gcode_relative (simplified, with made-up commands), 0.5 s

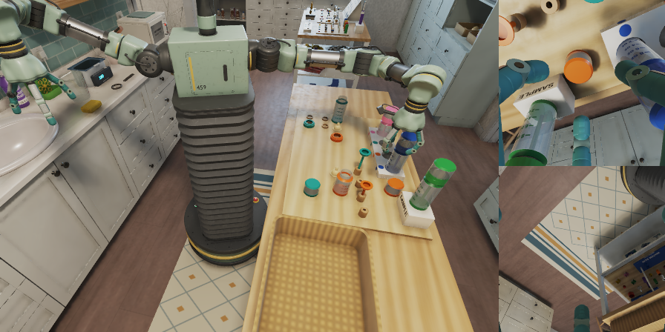R 321 -468 393, 0 0 -100, 0 100 0, 142, tips 0 -82 147, 71 41 147, -71 41 147. L 395 618 205, 0 1 -100, -98 22 0, 67, tips 0 41 147, 36 -20 146, -36 -21 147. Base. Camera 1047 31 780, -73 8 -68, 12 99 0

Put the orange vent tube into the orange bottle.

T1 G91 G1 X0.0 Y-0.3 Z-0.1
T2 G91 G1 X48.8 Y-74.8 Z-57.4 A0.3 B0.0 C-9.2 S66.9
